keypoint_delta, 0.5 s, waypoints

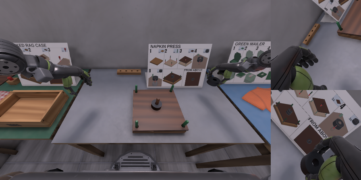R 470 361 404, 0 100 1, -27 -1 96, 49, tips 15 14 124, 24 78 125, 6 78 125, -10 42 56, -22 41 51. L -242 299 281, 0 100 0, -50 1 -87, 60, tips 15 -10 124, 21 -84 126, 4 -84 126, -13 -85 122, -27 -87 109. Base. Head 0 48. Camera 503, 0 74 67, 100 0 0

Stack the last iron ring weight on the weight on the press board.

R372468451509499519487500478t502531493i499484497m500484496r500501500l500501500 L500500500502500504497500496i500500500m500500500r500500500l500500500 B500500500
